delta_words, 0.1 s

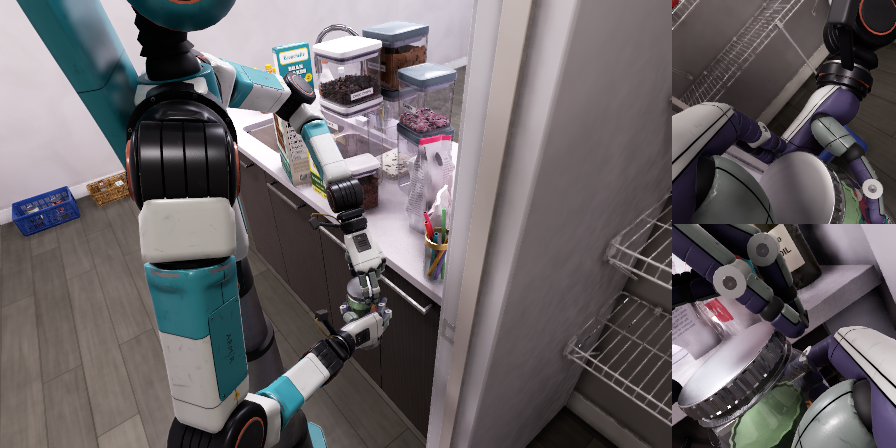R 5 749 667, -4 31 95, 100 0 4, 79, tips 15 3 123, 20 100 120, 3 93 123, -13 95 120, -28 92 103. L 3 679 666, 0 100 1, -37 0 93, 88, tips 14 4 122, 23 -99 121, 6 -100 123, -8 -29 71, -17 -31 62. Camera 1650, -5 59 80, 100 9 0

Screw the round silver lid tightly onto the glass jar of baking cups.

R left 1 up 1 close 15t503546489i500485503m501483499r501491501l500500500 L right 0 tipaway 0 open 1t500500500i500500500m500500500r500498505l500499506
